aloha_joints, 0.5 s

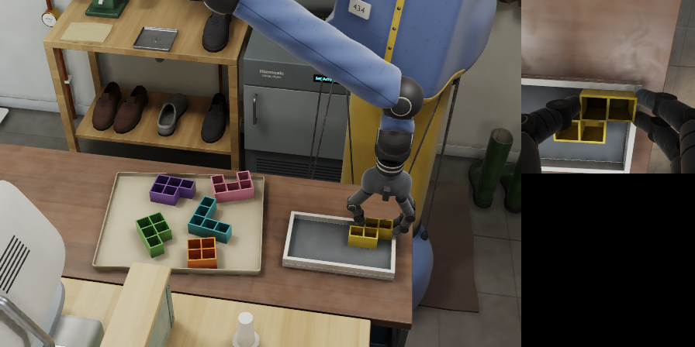R joints 108 -5 -110 106 -64 11 87, 565 236 54, 0 0 -100, -39 92 0, 62, tips 0 -43 176, 15 41 178, -15 41 178. Torso joints 698. Base. Camera 1671 592 1266, -62 -39 -68, -53 85 1
[1.891, -0.081, -1.926, 1.853, -1.124, 0.199, 1.519, 0.41, 0.000, -0.043, 0.176, 0.015, 0.041, 0.178, -0.015, 0.041, 0.178, 0.698, 0.000, 0.000, 0.000]

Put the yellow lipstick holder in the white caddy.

[1.888, -0.080, -1.927, 1.853, -1.123, 0.196, 1.518, 0.48, 0.000, -0.049, 0.176, 0.015, 0.047, 0.178, -0.015, 0.047, 0.178, 0.698, 0.000, 0.000, 0.000]
